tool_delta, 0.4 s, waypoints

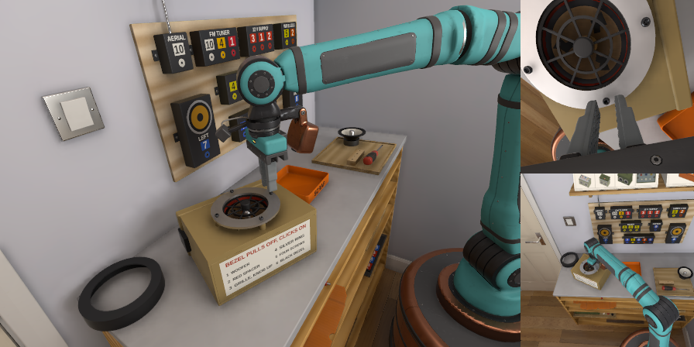R -11 308 543, 0 100 0, -40 0 92, 19. Camera 1301, -5 46 89, 99 10 0

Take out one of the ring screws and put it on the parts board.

R498500518
